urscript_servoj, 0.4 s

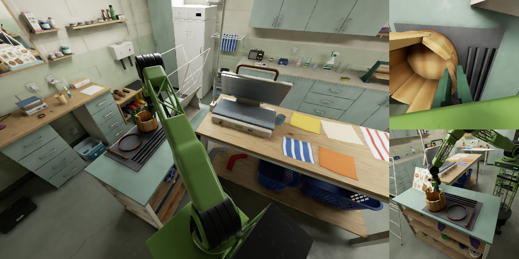R joints 14 62 77 1 41 34, 1000 -239 134, 0 1 -100, -76 -65 -1, 12. Torso joints 887. Base. Camera 2 141 952, 54 -47 -70, -66 -75 0
servoj([0.2502, 1.0815, 1.3382, 0.0098, 0.7199, 0.6014])
rq_move(225)
set_torso([0.887])
set_base([0.000, 0.000, 0.0000])

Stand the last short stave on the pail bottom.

servoj([0.2501, 1.1004, 1.3375, 0.0091, 0.7011, 0.6015])
rq_move(235)
set_base([0.000, 0.000, -0.0002])
